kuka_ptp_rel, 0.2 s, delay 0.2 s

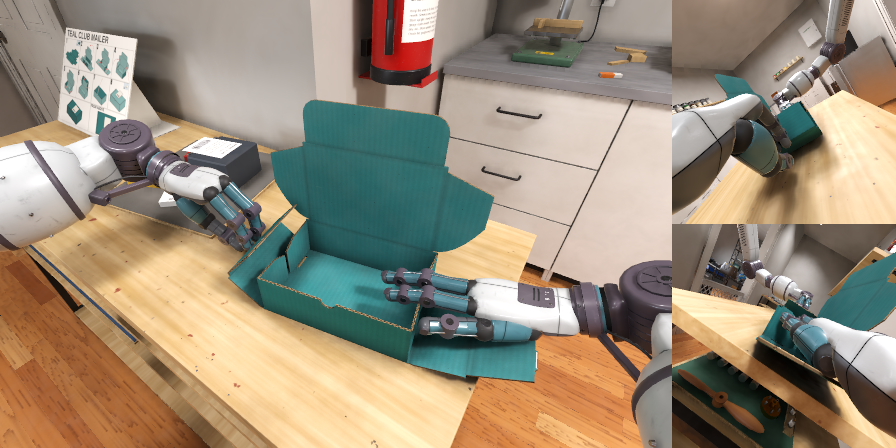R joints 46 35 -29 72 108 -83 -90, 637 -205 -24, -9 48 -88, -6 87 48, 34, tips 72 128 92, 38 177 119, 6 188 127. L joints 37 38 -22 91 110 -70 -79, 618 154 55, 5 -57 -82, -5 82 -57, 11, tips 21 -41 153, 29 -73 154, 6 -73 154. Torso joints 501. Base. Camera 298 -212 441, 68 39 -62, 47 -88 -3

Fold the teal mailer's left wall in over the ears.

R: PTP_REL {A1 -0.07, A2 0.06, A3 0.02, A4 0.22, A5 -0.01, A6 0.07, A7 0.09}
R: GRIP(19.8)
R: SET_index({index_x 0.0, index_y -0.9, index_z 1.2})
L: PTP_REL {A1 0.12, A2 -0.89, A3 -0.09, A4 1.11, A5 -0.41, A6 0.95, A7 0.87}
L: GRIP(12.9)
L: SET_index({index_x 1.0, index_y -0.8, index_z 0.5})
L: SET_middle({middle_x 0.1, middle_y -1.2, middle_z 0.0})
